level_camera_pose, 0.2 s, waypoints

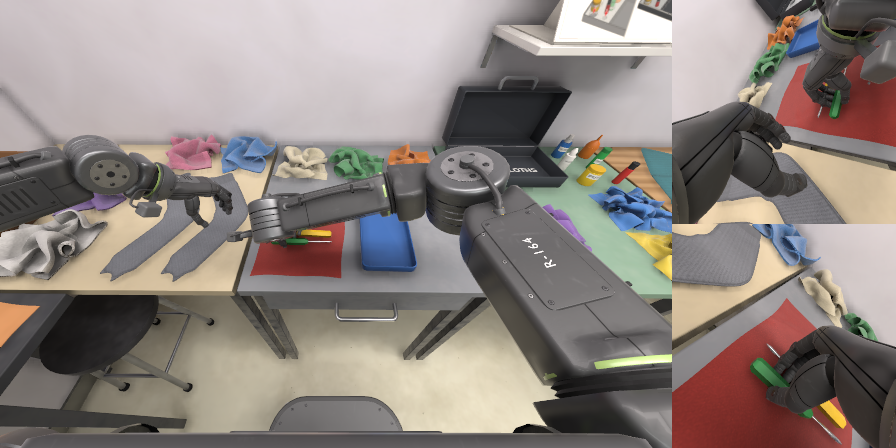R -127 472 361, 0 100 0, -7 0 100, 14, tips 13 25 104, 18 52 105, 3 51 104, -10 50 102, -23 48 92. L -259 376 350, 0 100 0, -66 0 -75, 40, tips 13 -13 105, 18 -65 105, 3 -66 105, -11 -66 102, -23 -68 92. Base. Head 0 49. Camera 1269, 0 75 66, 100 0 0
R468618340500600500493500600014t500500500i500500500m500500500r500500500l500500500 L435594338500600500434500425040t500500500i500500500m500500500r500500500l500500500 B500500500 E500500

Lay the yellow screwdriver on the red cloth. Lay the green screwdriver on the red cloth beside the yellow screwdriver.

R468618340500600500493500600016t500499500i500502500m500502500r500502500l500502500 Lr500501500
